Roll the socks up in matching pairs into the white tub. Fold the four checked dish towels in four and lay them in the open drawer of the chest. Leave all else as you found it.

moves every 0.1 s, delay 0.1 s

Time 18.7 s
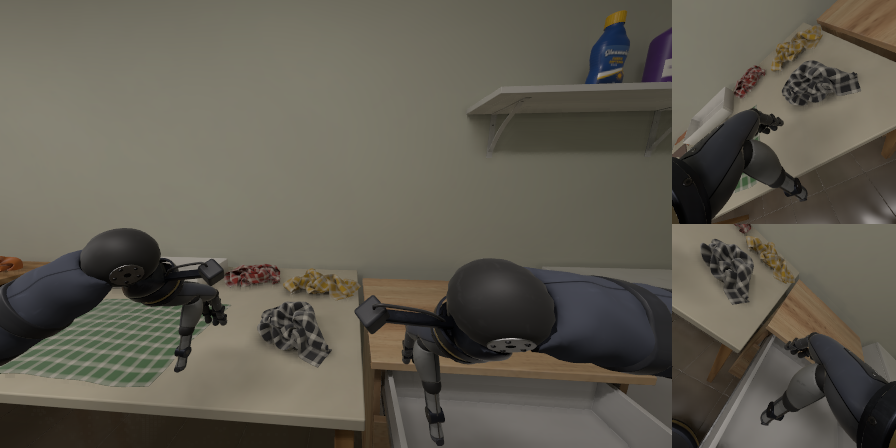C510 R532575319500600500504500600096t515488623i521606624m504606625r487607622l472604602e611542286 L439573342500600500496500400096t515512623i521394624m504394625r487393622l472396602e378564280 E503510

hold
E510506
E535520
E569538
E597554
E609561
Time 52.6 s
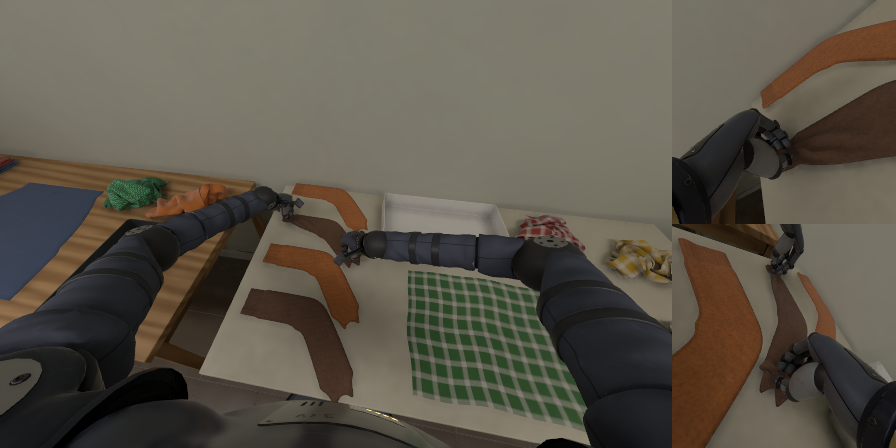C550 R513666351500600500455500589008t516539623i521560624m504562624r488559622l473561609e590584296 L454666397500600501487501401004t516460622i521442624m504439624r488441622l472440609e413590307 E508550

Rt500505499i500499500m499500500r500499500l500499500 Lm500504499r500502500l500502500
Rt501508497i500497499m500499499r500497500 L499505499
Rt501508497m500498499l500498500 Lt502485494i500509497m500503499r500502500
Rt501511495i500494498m500496499 Lt502483492i500511496m500504499l501502500
Rt502518492i500490497m500494499 Lt503479490i500513495m500505498r500501500
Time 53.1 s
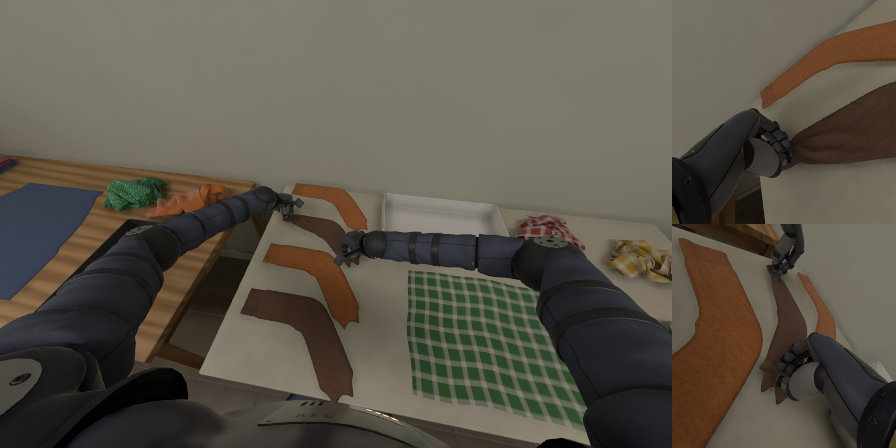C550 R513666351500600500455500589002t516543622i521559624m504561624r488558622l473560609e590584296 L454666397500600501487501401000t516458622i521443624m504442623r488444622l472442609e413591307 E508550

Rt504527485i499484494m500492497 L499505499t504472485i499517493m501507498r500501500
Rt504528484i499483493 Lt504471484i499518492m501507497l500501500
Rt504529484m501492497r500499500 Lt504471483i499519492m501507497r499501500
R501505500i500482493m501491497l500499500 Lt504470483i499520492m500508497r499502500l500501500
Rt504529483r500498500 L500505500r500502500l500501500
Rt504529483i499481492l500498500 Li498521491l500502500
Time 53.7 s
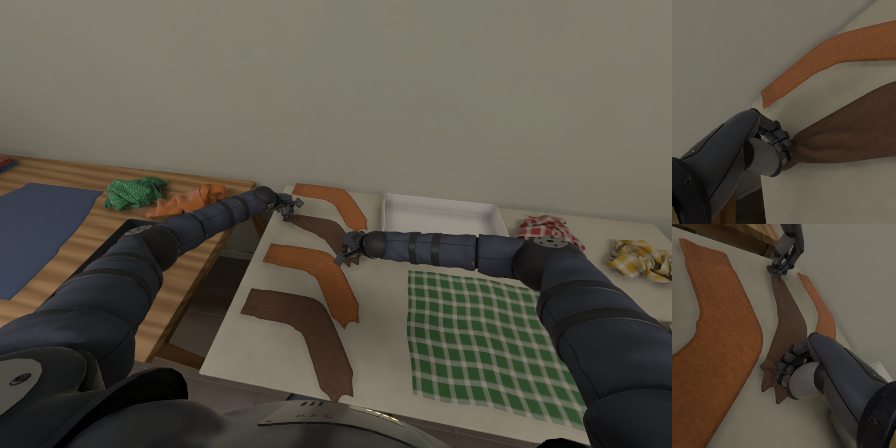C550 R513666351500600501455499589000t516545621i521559624m504560624r488557622l473559609e590584296 L454665397500600501487501401000t516457622i522443624m505444623r487446622l473444609e413590307 E508550

R500505500m500490496 Lt506470483m501508497r500501500
Lr500501500
Ri500480492 Lt507469483
Rt505530483 Li503522491m500508496
R501503500 L499504500l500501500
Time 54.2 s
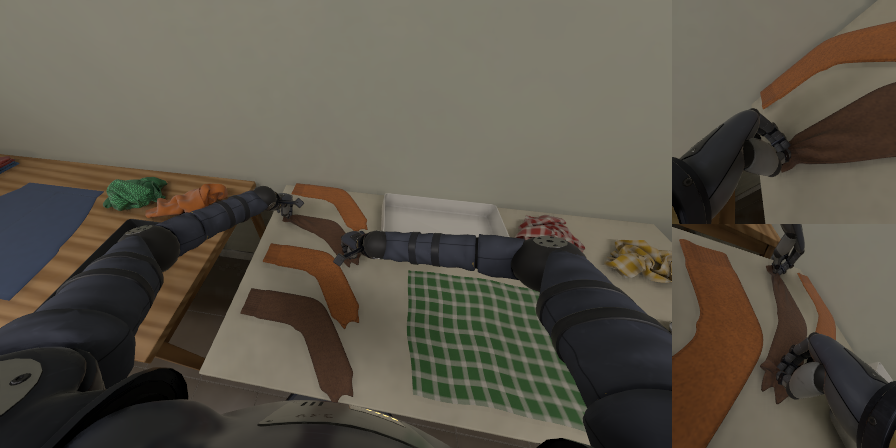C550 R513666351500600501455499589000t516545622i521559625m504559624r488556622l473557609e590584296 L455665397500600501487501401000t513457622i517442625m505445624r488448622l473446609e413590307 E508550

R501497499t504530482m501490496r500499500 L498498499t507469482r500501500
R500490499t504530482l500499500 L498491499t507468482i503523490m501509496
R500482499i497479491 L498482498499499500500l500501500
R500476496r500499500 L499476497r500501500
R500472495t504531482 L499473495499500500500i501524490
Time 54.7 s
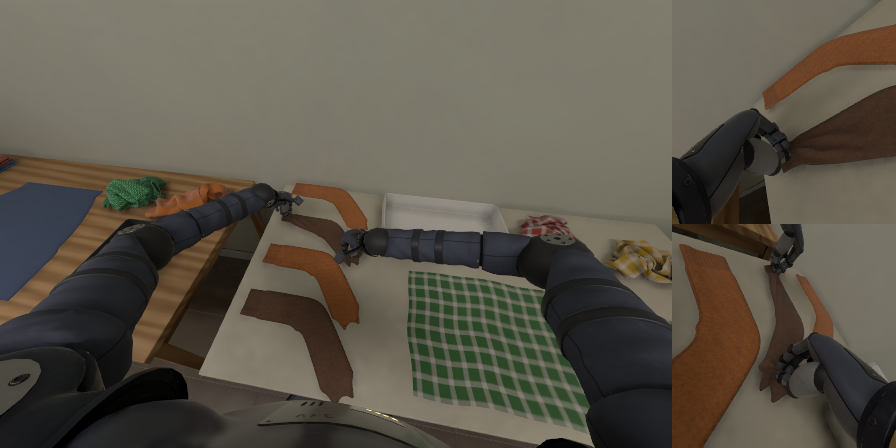C550 R513661349500600500455500589000t517545622i522559625m504559625r488555622l473556609e592581295 L454662395500600500487500401000t514456622i518442625m504445624r488449622l472447609e411589305 E508550

R500471495499501500500m500490496e506480504 L499471494
R499470495 L498469494m500510495l500501500
R498469493 L498469493t506468481i499524489r500501500
R498469491 L498470491
R499470491 L499470491
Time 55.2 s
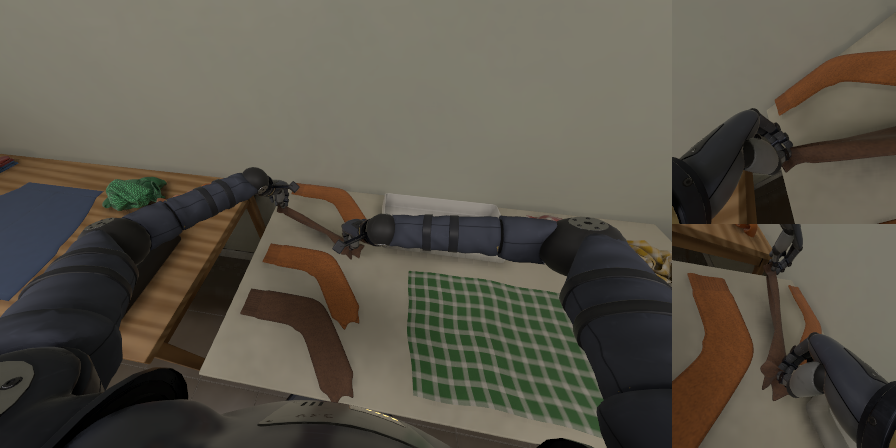C550 R513645346500600499456501590000t514546622i517560625m503559625r488554622l473556609e596572297 L453646392500600500487500401000t514455622i521443626m504445625r488450622l472448609e403583304 E508550

R498473491 L499473491e489486498
R498478491 L498477492
R498481492 L498481493
R498484494 L499485493
R499490496 L500490496
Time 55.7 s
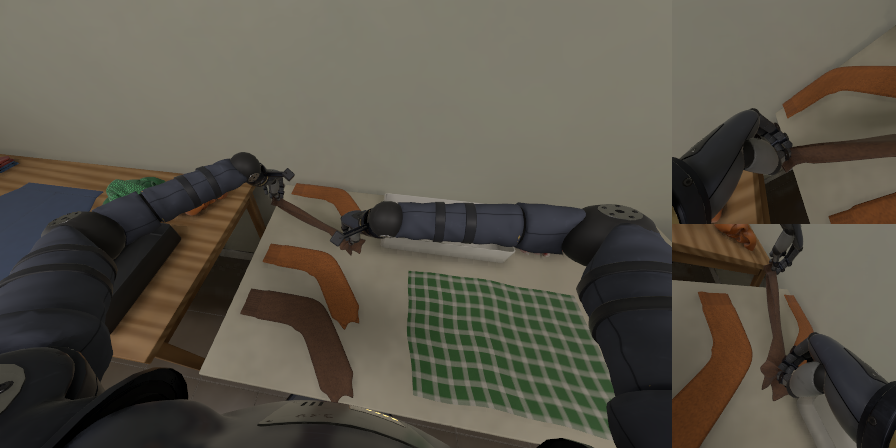C550 R512632342500600499456501590000t514546622i517560625m503559625r488554622l473556609e599566297 L452632388500600500487500401000t514455622i520443626m504445624r488450622l472448609e397577302 E508550

hold
L500500500
hold
hold
hold
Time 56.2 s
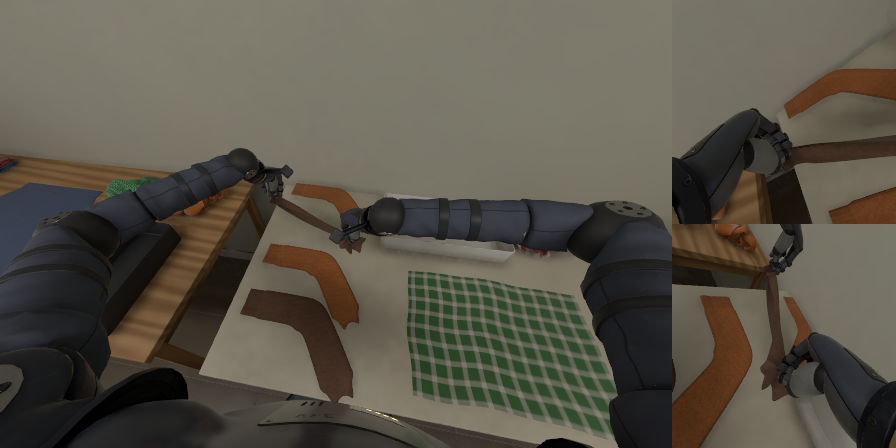C550 R512629341500600499456501590000t514546622i517560625m503559625r488554622l473556609e599564297 L452630387500600499487499401000t514455622i520443626m504445624r488450622l472448609e396576302 E508550

B495500500
B484500500
B470500500
B457500500
B447500499
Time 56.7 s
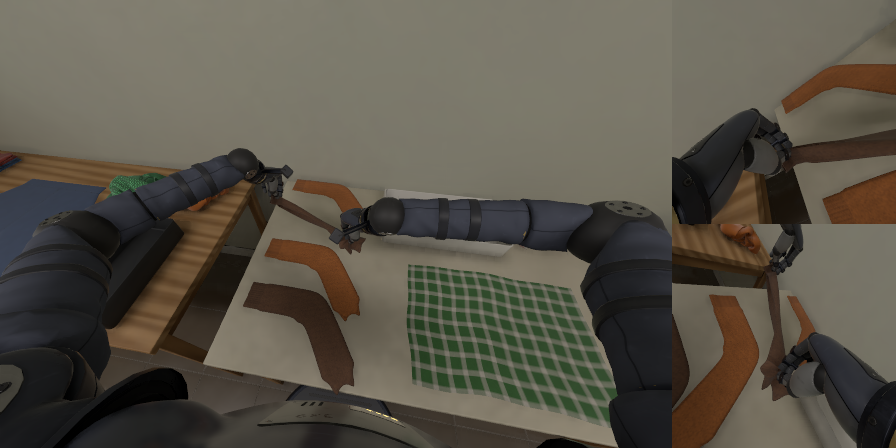C551 R512630340500600498456501590000t514546622i517560625m503559625r488554622l473556609e599564297 L452631386500600499487499401000t514455622i520443626m504445624r488450622l472448609e396575302 E508550

B441500499
B439500499
B442500499
B449500499
B459500500
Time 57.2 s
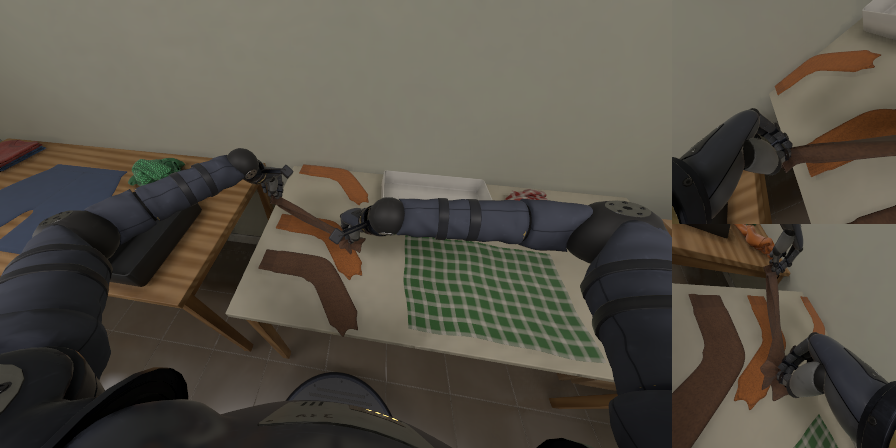C550 R512629341500600499456501590000t514546622i517560625m503559625r488554622l473556609e599564300 L452630387500600500487500401000t514455622i520443626m504445624r488450622l472448609e396576305 E508550

B471500500
B485500500
hold
L501503504499500501500
hold
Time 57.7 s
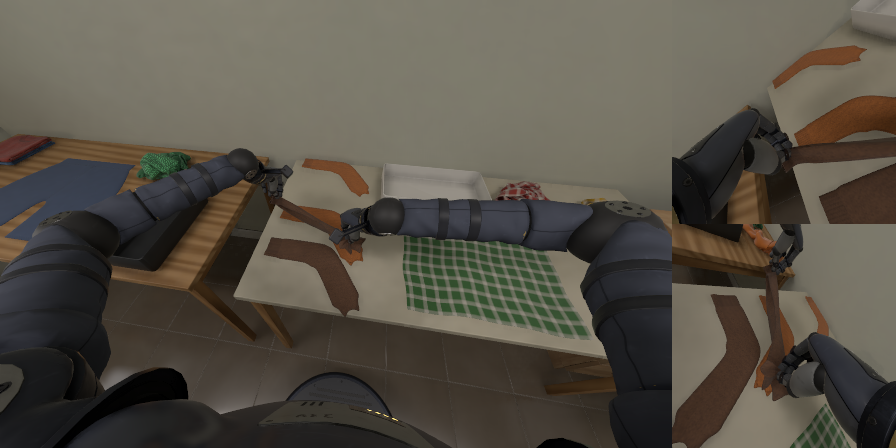C550 R512629341500600499456501590000t514546622i517560625m503559625r488554622l473556609e599564297 L452630387500600500487500401000t514455622i520443626m504445624r488450622l472448609e396576302 E508550

hold
hold
R505502492 L505502492
R510507488 L511506487
R512509485 L514508484501500500500
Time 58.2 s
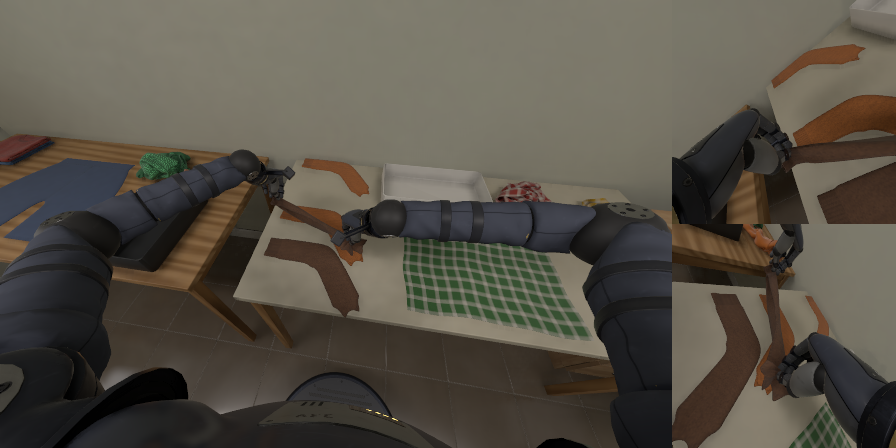C550 R513630339500600499456501590000t514546622i517560625m503559625r488554622l473556609e600565297 L454631385499600499487499401000t514455622i520443626m504445624r488450622l472448609e396576302 E508550

R512507484501499500500 L514506484
R512507484 L513506483
R511507486 L512506485500500499500
R507504491 L508504491
hold
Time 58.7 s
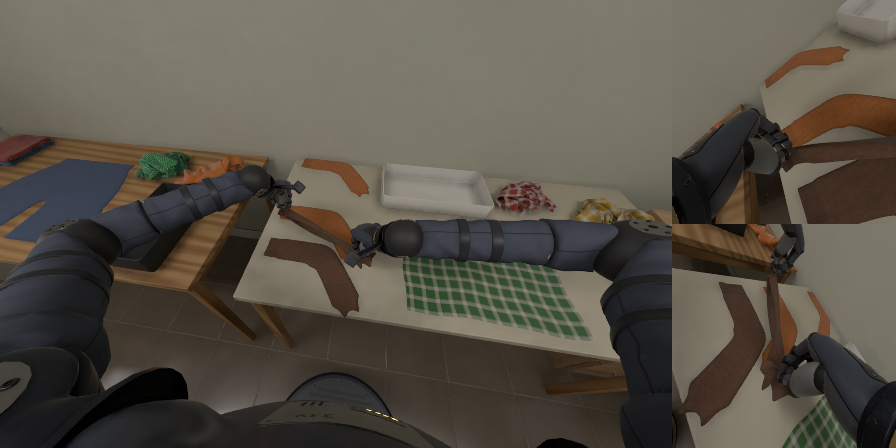C550 R519634331500600500455500589000t514546622i517560625m503559625r488554622l473556609e607568291 L461634377500600500487500401000t514455622i520443626m504445624r488450622l472448609e396579300 E508550

hold
hold
L500500500
R500500500
hold
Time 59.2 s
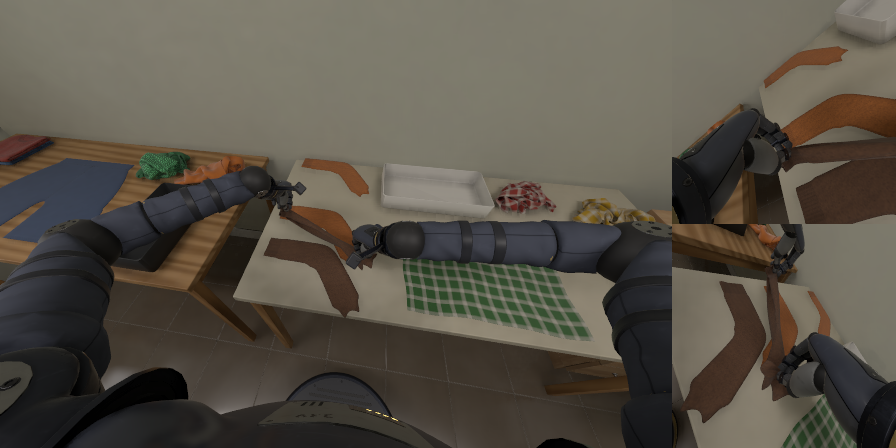C550 R519634331500600500455500589000t514546622i517560625m503559625r488554622l473556609e608568291 L461634377500600500487500401000t514455622i520443626m504445624r488450622l472448609e396579300 E508550

hold
R497504502 L501503499
R495507505 L503507498
R494508506 L504509498
R494508506 L504509498
R494508505 L503508498
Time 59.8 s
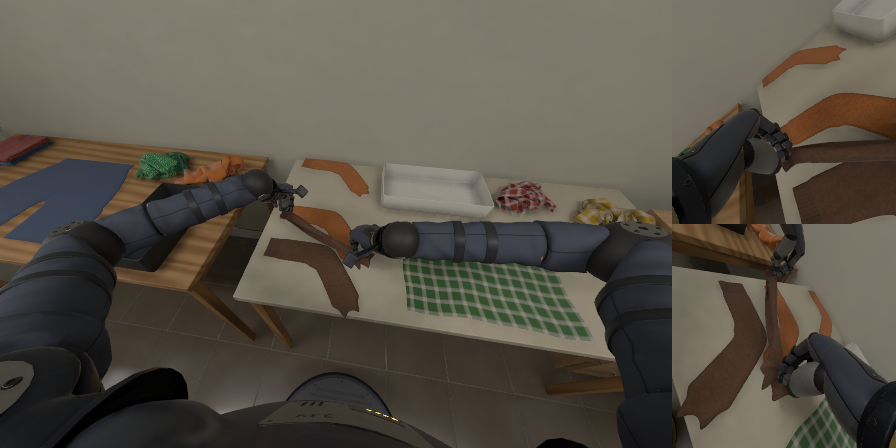C550 R517637333500600500455500589000t514546622i517560625m503559625r488554622l473556609e605570292 L462637376500600500487500401000t514455622i520443626m504445624r488450622l472448609e397581300 E508550

R495508505 L503508498
R497505503
hold
hold
hold
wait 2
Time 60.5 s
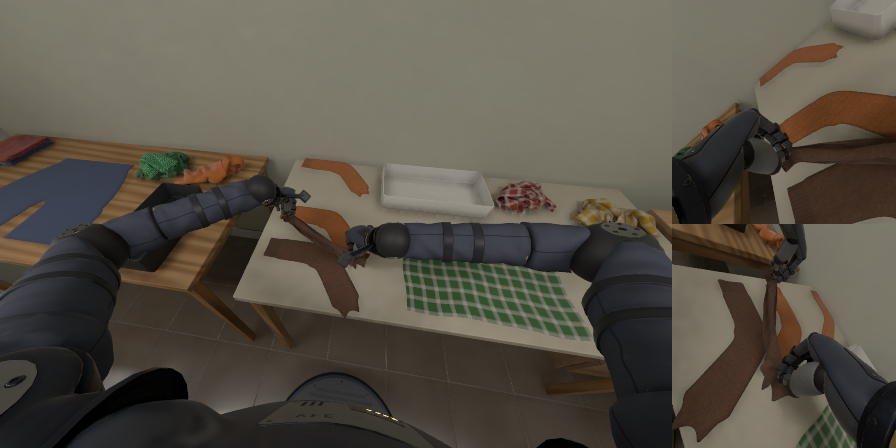C550 R515640335500600500455500589000t514546622i517560625m503559625r488554622l473556609e603572293 L463640376500600500487500401000t514455622i520443626m504445624r488450622l472448609e397582300 E508550

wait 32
R500504500e499499501 L500505499
R500509500 L500510499
R500511500 L501512500
R500512500 L501511500500501500500
R500512500 L500512499
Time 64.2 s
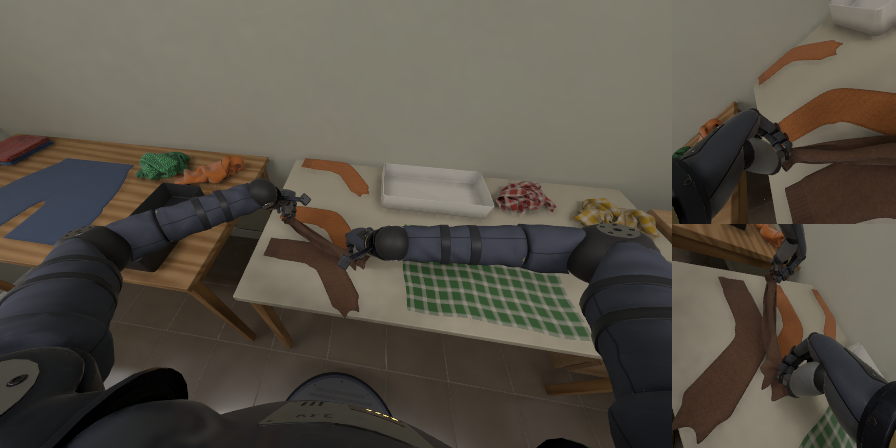C550 R515644335500600500455500589000t514546622i517560625m503559625r488554622l473556609e602574293 L464644376500600500487500401000t514455622i520443626m504445624r488450622l472448609e398584300 E508550

R500512500 L500513500
R500513499 L500513500
R500513499 L500512499
R499512499 L499512499
R498511497 L498511498e500501500
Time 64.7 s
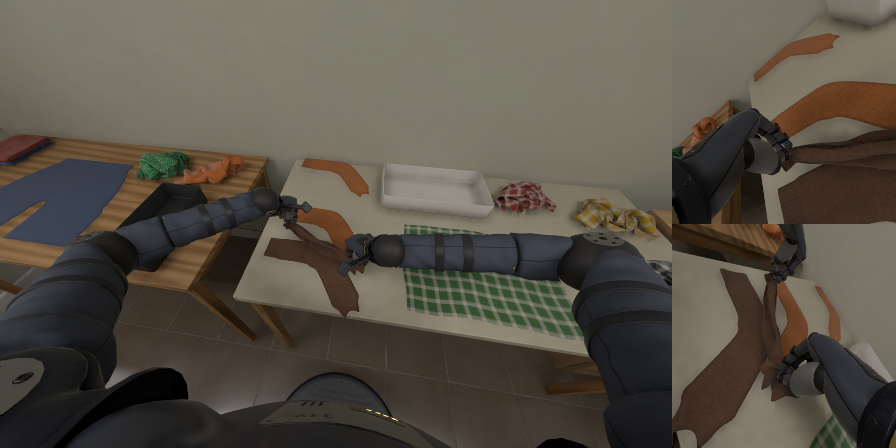C550 R515650335500600500455500589000t514546622i517560625m503559625r488554622l473556609e601577292 L463650375500600500487500401000t514455622i520443626m504445624r488450622l472448609e399586299 E508550

R496510493 L494510494
R493509488e496508499 L490509490
R490508485e494508500 L488508487
R489508484e494510499 L486508486
R490508484e494510499 L487507487
